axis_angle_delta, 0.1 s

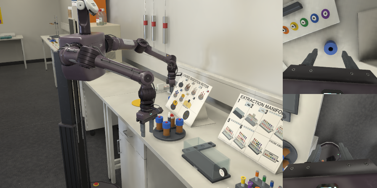R 556 -304 171, 0 0 -100, -37 -93 0, 53. L 443 645 72, -1 -1 -100, 36 -93 0, 72. Base. Camera 981 -1512 810, -33 89 -32, 94 34 -2

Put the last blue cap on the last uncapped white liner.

right position: 0.0 0.0 0.0
left position: 0.0 0.0 -1.6; rotation: 0.94 -0.29 -0.20 0.4
base: 0.0 0.0 0.0
